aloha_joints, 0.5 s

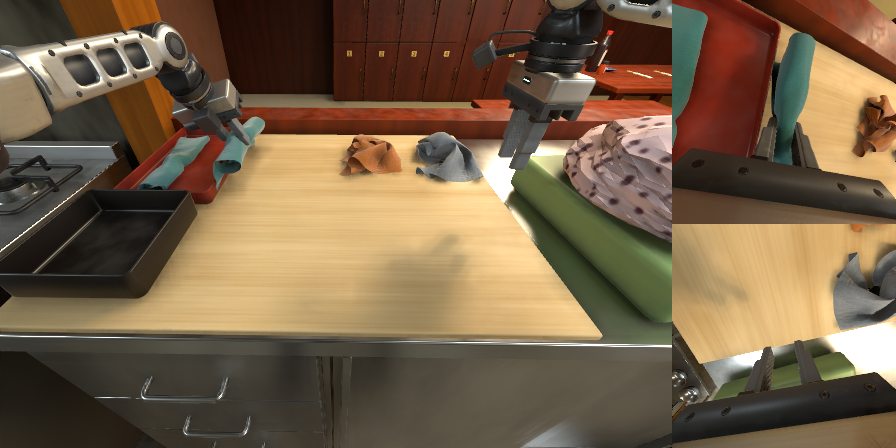R joints 117 39 -110 70 110 -95 -60, 531 -275 115, 0 0 -100, 100 -3 0, 30. L joints 101 22 -106 38 115 -62 15, 702 207 65, 43 -26 -86, -3 -96 28, 20. Torso joints 374. Base. Head 0 40. Camera 125 0 315, 77 0 -64, 0 -100 0
[1.765, 0.388, -1.849, 0.670, 2.001, -1.079, 0.258, 0.18, 2.044, 0.677, -1.920, 1.218, 1.927, -1.662, -1.048, 0.27, 0.374, 0.000, 0.000, 0.000, -0.001, 0.697]

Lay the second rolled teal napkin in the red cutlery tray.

[1.722, 0.437, -1.785, 0.576, 2.023, -1.120, 0.115, 0.13, 2.044, 0.678, -1.920, 1.218, 1.927, -1.662, -1.049, 0.27, 0.374, 0.000, 0.000, 0.000, 0.000, 0.697]
